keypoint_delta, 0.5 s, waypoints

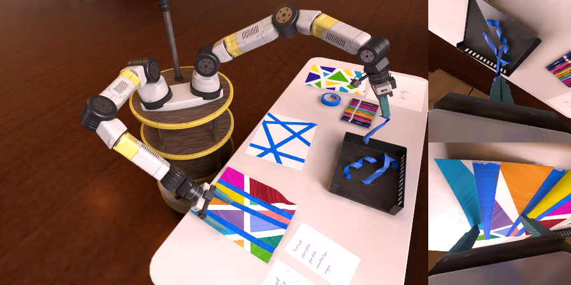R -18 911 511, 71 67 -21, 29 0 96, 110. L 625 653 777, 41 89 -22, 24 13 96, 1. Camera 929, -5 70 71, 100 7 0

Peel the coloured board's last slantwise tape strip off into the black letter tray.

R500509502496504501496505501 L500499499499500496501501505
